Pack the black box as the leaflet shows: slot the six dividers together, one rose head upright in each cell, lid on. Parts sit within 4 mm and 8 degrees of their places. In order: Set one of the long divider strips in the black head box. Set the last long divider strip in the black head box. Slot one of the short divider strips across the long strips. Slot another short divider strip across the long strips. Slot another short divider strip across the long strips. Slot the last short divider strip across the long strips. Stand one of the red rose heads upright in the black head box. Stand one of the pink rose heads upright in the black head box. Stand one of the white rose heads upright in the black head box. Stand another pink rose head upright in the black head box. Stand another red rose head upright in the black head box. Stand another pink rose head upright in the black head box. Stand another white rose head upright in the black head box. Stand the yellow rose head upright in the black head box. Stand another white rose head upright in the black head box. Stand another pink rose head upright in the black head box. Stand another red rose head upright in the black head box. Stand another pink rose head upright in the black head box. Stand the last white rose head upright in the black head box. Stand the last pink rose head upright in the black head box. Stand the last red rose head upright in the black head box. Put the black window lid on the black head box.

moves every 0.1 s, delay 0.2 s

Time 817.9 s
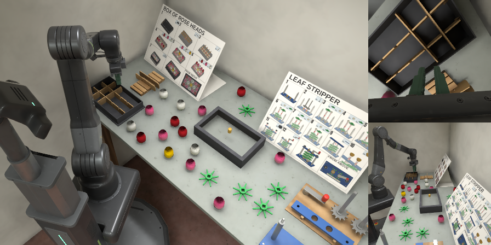C550 R427768533500600500490500599016e413657458

R541501524501534500500
R535504520500532500500
R527507515500529499500
R515508508501522499500
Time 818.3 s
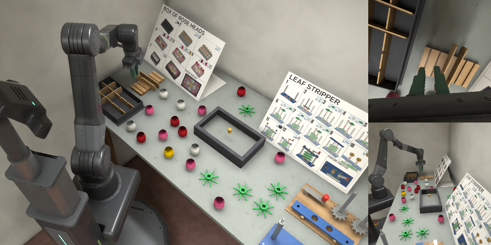C550 R445768544500600500541500591016e420662468

R506507503501514500500
R501503500500507500500
hold
hold
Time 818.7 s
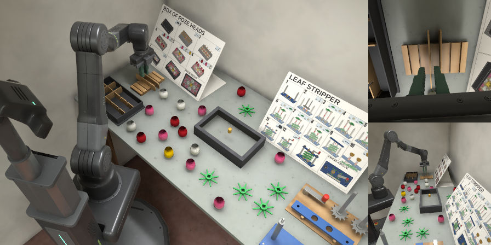C550 R453771548500600500569500572016e424665474

hold
R499506499
R499512499
R500516499
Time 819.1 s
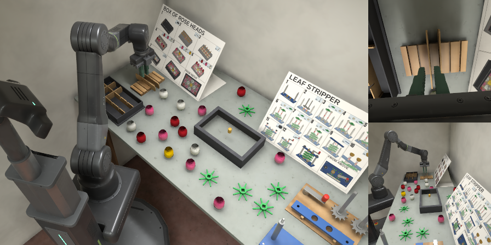C550 R453772548500600500570500571016e424665474

R500517500
R500516499
R500512499
R500508499
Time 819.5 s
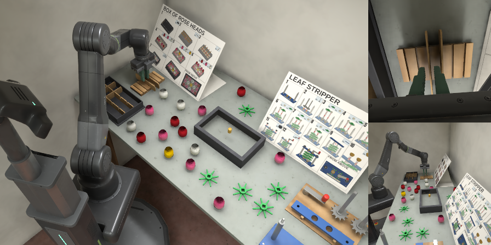C550 R453779548500600500570500571016e424667477

R500505499501500500484
hold
R500500499
hold
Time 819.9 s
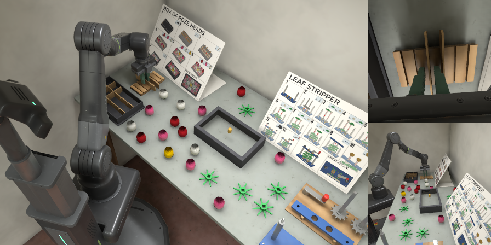C550 R453783548500600500570500571016e425669479

R499498499
R499493499
R500485499
R500477499
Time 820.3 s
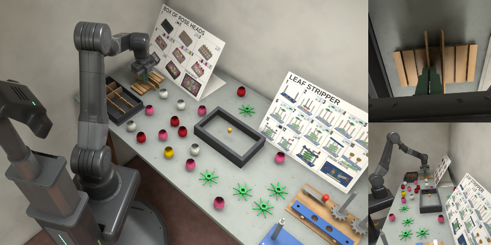C550 R453782548500600500570500571002e425669479

R499473499500498500500
R497475497500488500500
R494479493499478500500
R485484484499471500500
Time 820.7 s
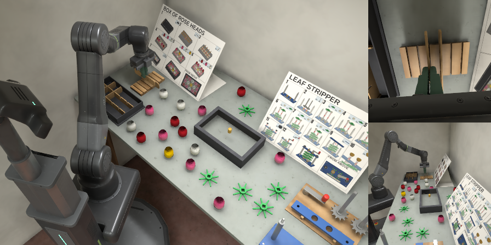C550 R453774548500600501570500572002e424666475

R477489475500467500500
R473493470501466500500
R471497469500466500500
R470500469499466500500
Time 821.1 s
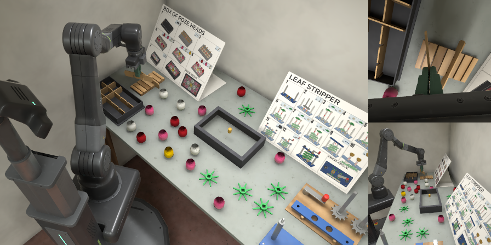C550 R445767540500600500529500596002e420661466

R470500468499466500500
R470500467500466500500
R470502466500466500500
R475506472500468500500
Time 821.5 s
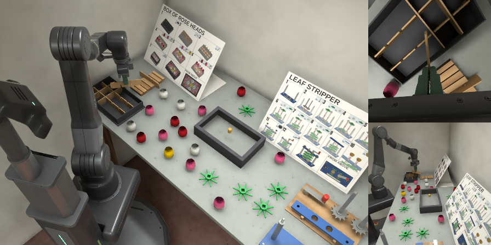C550 R432766527501600500477500597002e415656454

R482509481499471501500
R491509490499478501500
R496508496500486500500
R499505498500493500500
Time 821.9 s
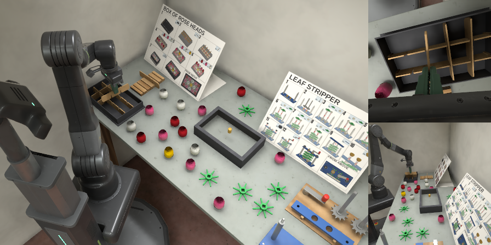C550 R422769517500600500436500577002e412653445

R500501499
hold
hold
R500504500
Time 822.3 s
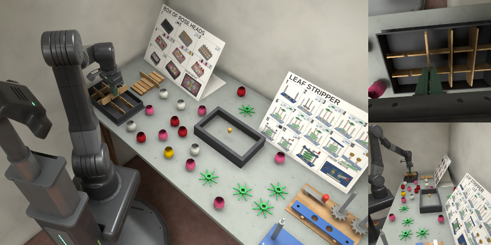C550 R422771516500600500429500571002e412653446

R500508500
R501512500
R501514500
R500515500
R500515499
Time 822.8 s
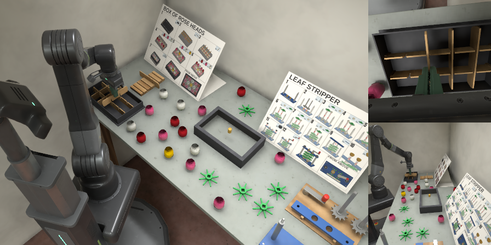C550 R422774516500600500429500571002e411654448

R500513499
R500510499
R500506500
R500504499500500500514
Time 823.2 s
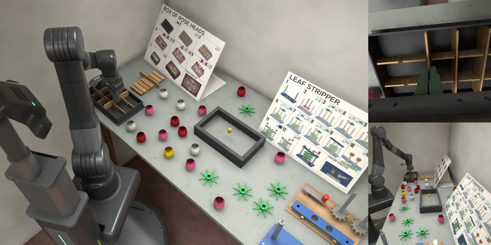C550 R422781516500600500429500571002e411655453

hold
hold
hold
hold
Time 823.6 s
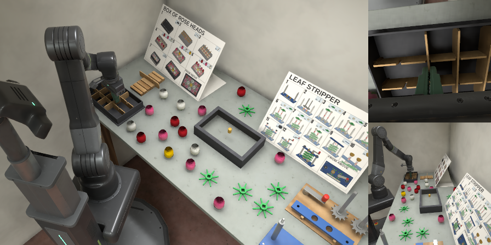C550 R422783516500600500429500571002e411656455

R500500500
R500499500
R500496500
R500491499
R500487499
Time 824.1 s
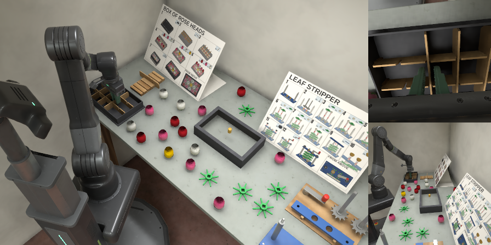C550 R422783516500600500429500571016e411656455

R501483500500502500500
R503477502500511500500
R506474505500522500500
R514477514501530500500
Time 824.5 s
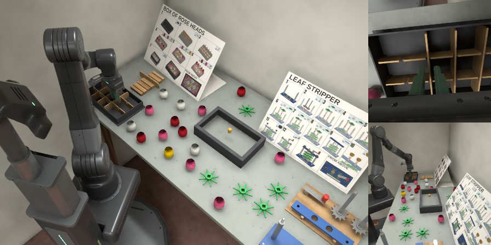C550 R422779516500600500430500571016e411655451

R522483522500533500500
R528491529500534500500
R532497534500534500500
R534500535500534500500
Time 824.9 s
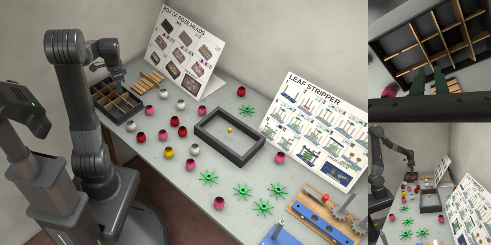C550 R428768522500600500464500593016e413654450

R535500535500535500500
R535500536501534499500
R535501536501533499500
R531504531500532500500
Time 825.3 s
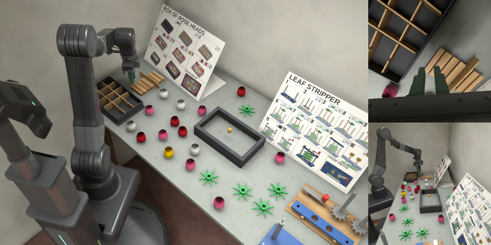C550 R442768537500600500516501599016e419659463

R524507525500529500500
R514508514501522499500
R505507505501514499500
R501503500501507500500
